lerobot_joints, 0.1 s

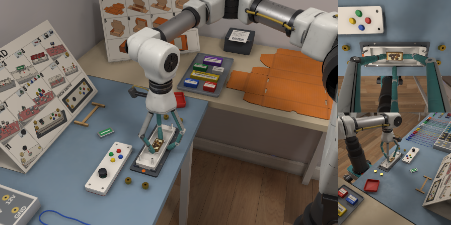R joints 101 32 -99 104 -89 83 8, 480 -37 822, 0 0 -100, -45 -90 0, 47, tips 0 -33 199, 28 18 199, -20 11 198. Torso joints 256. Base. Camera 197 564 1470, 31 -72 -62, -92 -40 1
{"j1.pos": 100.9, "j2.pos": 31.9, "j3.pos": -99.1, "j4.pos": 104.1, "j5.pos": -88.6, "j6.pos": 82.7, "j7.pos": 8.3, "grip.pos": 27, "thumb_x.pos": 0.0, "thumb_y.pos": -33.5, "thumb_z.pos": 198.9, "index_x.pos": 27.9, "index_y.pos": 18.1, "index_z.pos": 199.5, "middle_x.pos": -20.0, "middle_y.pos": 11.4, "middle_z.pos": 197.8, "t1.pos": 255.7, "forward.pos": 0.0, "left.pos": 0.0, "turn_left.pos": 0.0}

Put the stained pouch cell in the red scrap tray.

{"j1.pos": 102.6, "j2.pos": 32.9, "j3.pos": -97.5, "j4.pos": 104.6, "j5.pos": -86.3, "j6.pos": 84.0, "j7.pos": 13.2, "grip.pos": 18, "thumb_x.pos": 0.0, "thumb_y.pos": -28.0, "thumb_z.pos": 198.0, "index_x.pos": 21.8, "index_y.pos": 10.1, "index_z.pos": 197.4, "middle_x.pos": -19.9, "middle_y.pos": 11.3, "middle_z.pos": 197.9, "t1.pos": 255.7, "forward.pos": -0.1, "left.pos": 0.1, "turn_left.pos": 0.0}
